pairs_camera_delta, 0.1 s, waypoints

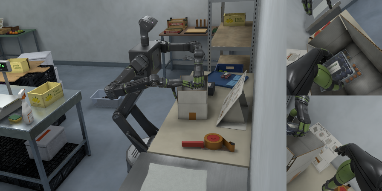R 262 -23 1832, 57 71 42, 81 -58 -13, 96, tips 15 -12 123, 21 106 124, 4 106 125, -12 107 121, -28 104 102. L 394 -86 2078, 10 85 52, 19 -53 82, 69, tips 15 -5 124, 21 -89 125, 4 -89 125, -12 -89 122, -27 -91 109. Base. Camera 1845, -9 -90 -42

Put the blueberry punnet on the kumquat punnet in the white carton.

R: position x=+0 y=+0 z=+0 rotation rx=+0.6 ry=+0.3 rz=+0.3 grip=-1 thumb thumb_x=-1 thumb_y=+0 thumb_z=+0 index index_x=+0 index_y=-1 index_z=+0 middle middle_x=+0 middle_y=+0 middle_z=+0 ring ring_x=+0 ring_y=+0 ring_z=+0 little little_x=+0 little_y=+0 little_z=+0 | L: position x=+12 y=+122 z=+57 rotation rx=-0.1 ry=+0.1 rz=+0.0 grip=-14 thumb thumb_x=+0 thumb_y=-19 thumb_z=-1 index index_x=+0 index_y=+10 index_z=+0 middle middle_x=-1 middle_y=+5 middle_z=-1 ring ring_x=+0 ring_y=+3 ring_z=+0 little little_x=+0 little_y=+1 little_z=+0 | base forward=+0 left=+0 turn_left=+0.0
